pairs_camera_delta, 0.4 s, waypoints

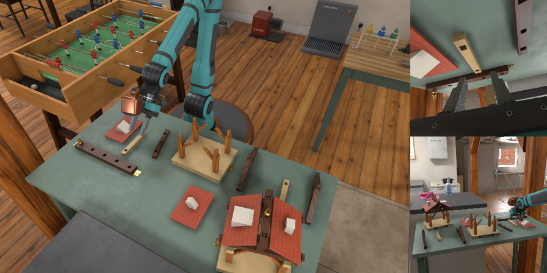R -264 -25 1083, -35 93 11, 86 36 -36, 42. Camera 825, 0 -70 -71

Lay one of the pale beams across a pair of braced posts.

position x=-18 y=+45 z=+28 rotation rx=-0.5 ry=-2.6 rz=-1.6
